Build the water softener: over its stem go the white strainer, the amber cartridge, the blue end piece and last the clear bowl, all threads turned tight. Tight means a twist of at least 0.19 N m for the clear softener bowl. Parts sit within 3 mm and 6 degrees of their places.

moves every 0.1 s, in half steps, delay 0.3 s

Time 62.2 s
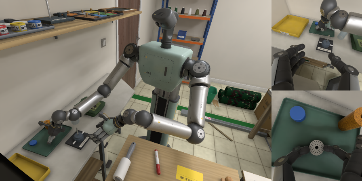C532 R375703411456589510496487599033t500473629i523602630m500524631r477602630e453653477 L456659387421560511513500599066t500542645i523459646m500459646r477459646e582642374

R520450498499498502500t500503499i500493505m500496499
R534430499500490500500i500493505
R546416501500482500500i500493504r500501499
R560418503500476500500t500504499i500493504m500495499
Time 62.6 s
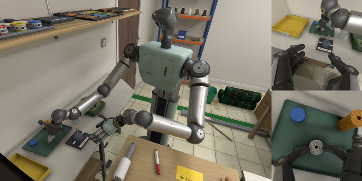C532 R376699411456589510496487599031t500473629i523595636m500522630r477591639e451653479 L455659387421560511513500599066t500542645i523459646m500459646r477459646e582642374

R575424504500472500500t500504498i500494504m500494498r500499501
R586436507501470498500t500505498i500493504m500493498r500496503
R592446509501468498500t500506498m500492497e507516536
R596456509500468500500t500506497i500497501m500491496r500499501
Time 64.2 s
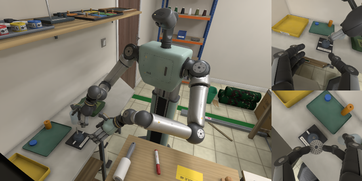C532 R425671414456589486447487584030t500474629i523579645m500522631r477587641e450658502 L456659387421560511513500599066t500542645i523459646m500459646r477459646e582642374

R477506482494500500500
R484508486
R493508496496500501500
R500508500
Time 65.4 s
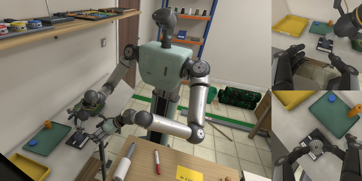C532 R419679410457588479446494584030t500474629i523583642m500522631r477590639e458664502 L456659387421560511513500599066t500542645i523459646m500459646r477459646e582642374

R501534503
R502522501
R502508501
hold
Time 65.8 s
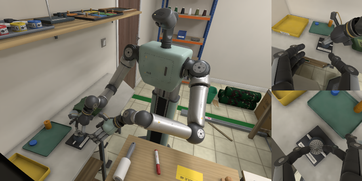C532 R419690410457588479446494584030t500474629i523583642m500522631r477590639e463667504 L456659387421560511513500599066t500542645i523459646m500459646r477459646e582642374

hold
Rt500502499m500496498
Rt500501500m500499500r500501500
R502498501500502500500t500499500m500501500
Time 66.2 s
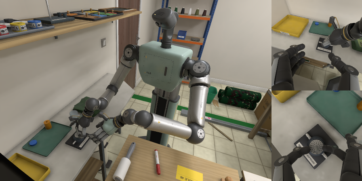C532 R419692410457588479446494584030t500474629i523583642m500522631r477590639e464667504 L456659387421560511513500599066t500542645i523459646m500459646r477459646e582642374

hold
Rt500498500m500502500r500500501
Rt500496500i500508495m500505500r500505497
Rt500493500i500513492m500508499r500508494
R504494501t500492503i500515490m500509501r500508493
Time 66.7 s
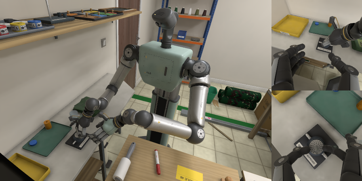C532 R419692410457588479447494584031t500474629i523583642m500523631r477591639e463667504 L456659387421560511513500599066t500542645i523459646m500459646r477459646e582642374

R507478504t500494502i500511492r500507494
R510456508t500497501i500507494
R508432513499504502500r500507494
R499416521498510506500
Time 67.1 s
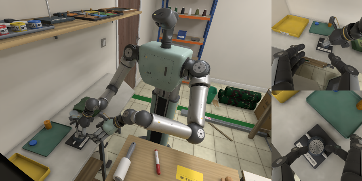C532 R420691410457588479447494584046t500467630i523597634m500531632r477597634e462666504 L456659387421560511513500599066t500542645i523459646m500459646r477459646e582642374

R474420529497518508500r500504496
R446436535497522508500i500501499r500502498
R425464536499526510500
R413490532498528512500
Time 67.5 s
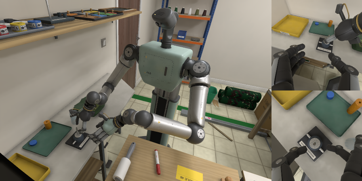C532 R420676414453586480451493587049t500466630i523602630m500533632r477602630e451659506 L456659387421560511513500599066t500542645i523459646m500459646r477459646e582642374

R408508531498530514500
R408518529498532514500
R408524529498532514500
R409526527496530513500
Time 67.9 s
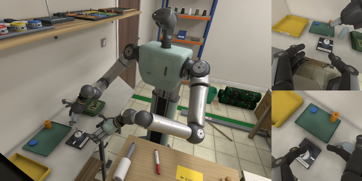C532 R402670421444582489470492595049t500466631i523602629m500533632r477602629e443654509 L456659387421560511513500599066t500542645i523459646m500459646r477459646e582642374

R411526527496528513500
R412526525497526514500
R414524524498522512500
R423522523497518508500
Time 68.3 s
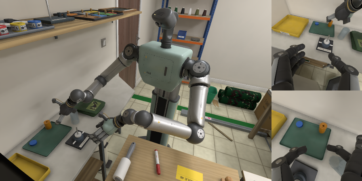C532 R379676428435576503497493600050t500466631i523602629m500533632r477603629e440650508 L455659387421560511513500599066t500542645i523459646m500459646r477459646e582642374

R441516518498514506500
R465510511
R484502505499502504500
hold
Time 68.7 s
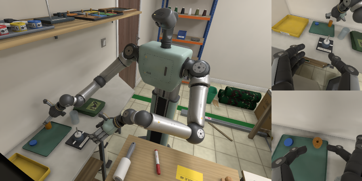C532 R362681433431572512511495599050t500466631i523602629m500533632r477603629e440650504 L455659387421560511513500599066t500542645i523459646m500459646r477459646e582642374

hold
hold
hold
hold
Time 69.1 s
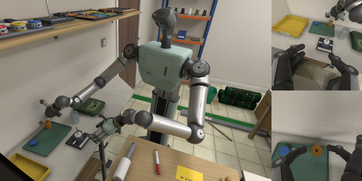C532 R359682433430571512513496599050t500466631i523602629m500533632r477603629e440650503 L455659387421560511513500599066t500542645i523459646m500459646r477459646e582642374

R504498499
hold
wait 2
R502514501502500501500
R502534501
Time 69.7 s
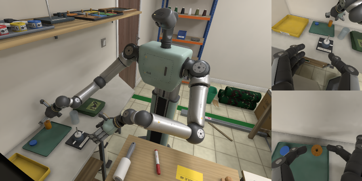C532 R359682433430571512513496599050t500466631i523602629m500533632r477603629e440650503 L455659387421560511513500599066t500542645i523459646m500459646r477459646e582642374

R504546501
R504548501501500498500
R504540501
R504528501
R504512501
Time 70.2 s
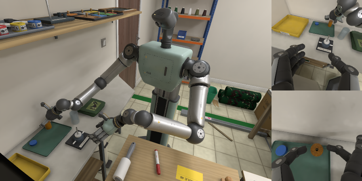C532 R359690433430571513513495599050t500466631i523602629m500533632r477603629e443653501 L455659387421560511513500599066t500542645i523459646m500459646r477459646e582642374

R504502501
hold
hold
Rt500501498m500499498
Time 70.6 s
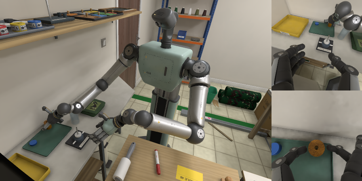C532 R359696433431571513513494599050t500466631i523602629m500533632r477603629e445654500 L455659387421560511513500599066t500542645i523459646m500459646r477459646e582642374

Rt500505498m500495498
hold
Rm500496500
Rt500503500m500495500
Rt500505500m500495500
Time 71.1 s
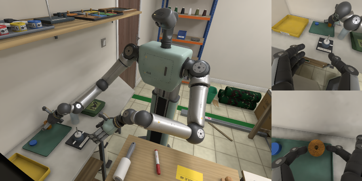C532 R359696433431571513513494599042t500469629i523602629m500529630r477603629e445654500 L455659387421560511513500599066t500542645i523459646m500459646r477459646e582642374

Rt500505500m500495500
Rm500495500
Rt500499500m500499500
R502496501t500501499i500498502m500496498r500498501
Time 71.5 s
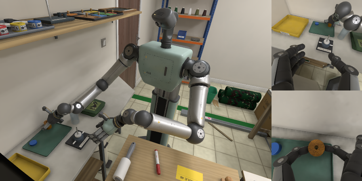C532 R359696433431571513513494599034t500473629i523602629m500524631r477603629e445654500 L455659387421560511513500599066t500542645i523459646m500459646r477459646e582642374

R502494501t500503498i500495504m500492496r500494505
R504488499t500506497i500494505m500490495r500494505
R515476494499498502500i500494505r500494505
R527464490499494502500t500507498i500494505m500491497r500494505
R546456482500488500500i500493505r500493505
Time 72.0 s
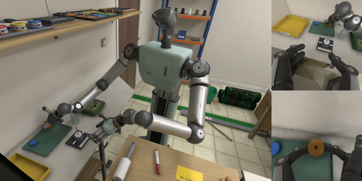C532 R359695433431571513513494599031t500473629i523599632m500522630r477599632e445654500 L455659387421560511513500599066t500542645i523459646m500459646r477459646e582642374

R562452472500480500500i500493505r500493504
R571452464500474500500i500493504r500493504
R573452463500470500500i500493504m500490497r500493504
R573454463500468500500i500493504r500493504
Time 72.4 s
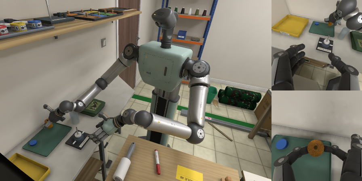C532 R366688430430571508506495600030t500474629i523592637m500522630r477592638e443652505 L455659387421560511513500599066t500542645i523459646m500459646r477459646e582642374

R574460461500468500500i500493504r500493504
R572462461500468500500i500494503r500494503
R572462461501468498500
R572462461501468498500
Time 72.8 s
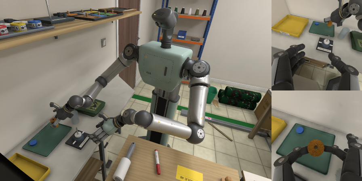C532 R382678421430570492483495598030t500474629i523584642m500522630r477583642e442653510 L455659387421560511513500599066t500542645i523459646m500459646r477459646e582642374

R575460457500468500500i500498501r500498501e523522493
R572460461499472502500e517514487
R566466465500478500500e509508480
R552472471498486499500
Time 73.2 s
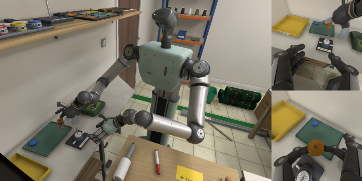C532 R398670412434571475459494591030t500474629i523579645m500522630r477579645e446656510 L455659387421560511513500599066t500542645i523459646m500459646r477459646e582642374

R534482480498492499500
R515490492
R509496499
hold
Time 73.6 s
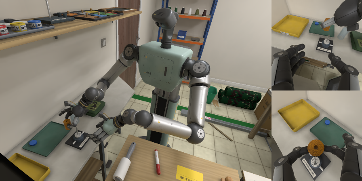C532 R410664405438570466447494585030t500474629i523578645m500522630r477577645e446656507 L456659387421560511513500599066t500542645i523459646m500459646r477459646e582642374

hold
hold
hold
R501498503
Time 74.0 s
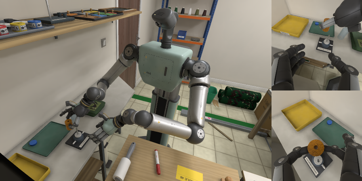C532 R412663404438571465446495584030t500474629i523578645m500522630r477577645e446656506 L456659387421560511513500599066t500542645i523459646m500459646r477459646e582642374

hold
hold
R502498501
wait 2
R516500514
R532502525
R533504528497500501500
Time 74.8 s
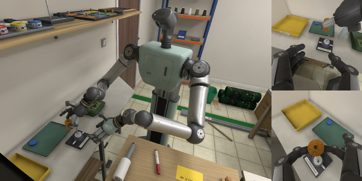C532 R411664404438571465446495584030t500474629i523578645m500522630r477577645e446656506 L456659387421560511513500599066t500542645i523459646m500459646r477459646e582642374

R528506524
R518510515
R511512506
R504512499
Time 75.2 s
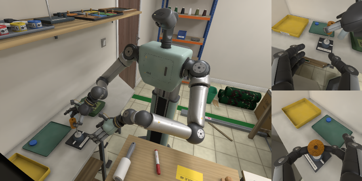C532 R417665409438570464446495584030t500474629i523578645m500522630r477577645e443653513 L456659387421560511513500599066t500542645i523459646m500459646r477459646e582642374

R502510501
R504514501498500499500
R503520503
R504530501
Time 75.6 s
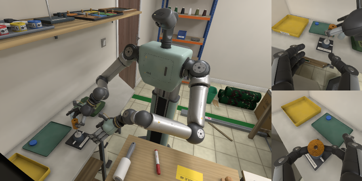C532 R418668410438570464446495584030t500474629i523578645m500522630r477577645e443653514 L456659387421560511513500599066t500542645i523459646m500459646r477459646e582642374

R502538501499500502500
R502544501
R504544501
R504536501
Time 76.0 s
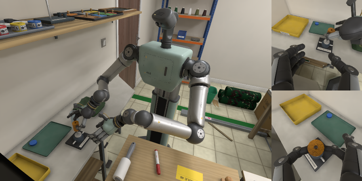C532 R418675410438570464446496584030t500474629i523578645m500522630r477577645e444654516 L456659387421560511513500599066t500542645i523459646m500459646r477459646e582642374

R504522501
R504510501
hold
hold
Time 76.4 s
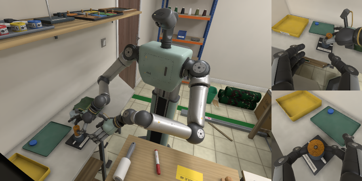C532 R418683410438569464446496584030t500474629i523578645m500522630r477577645e445655518 L456659387421560511513500599066t500542645i523459646m500459646r477459646e582642374

Rt500504498m500495499
Rt500500499m500499500
Rt500499500m500501500
Rt500499500
Rt500499500
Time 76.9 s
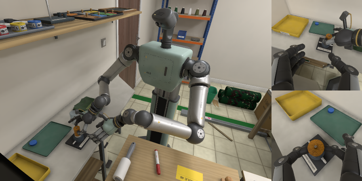C532 R418683410438569464446496584031t500474629i523578645m500522631r477577645e445655518 L456659387421560511513500599066t500542645i523459646m500459646r477459646e582642374

Rt500498500m500501500
Rt500494500i500502499m500505499r500502499
R504496501i500513493m500507499r500513493
R509480505t500498500i500518489m500505500r500519489
R511460510i500518488m500502500r500519488
R496442511500504500500t500501500i500513491r500512491
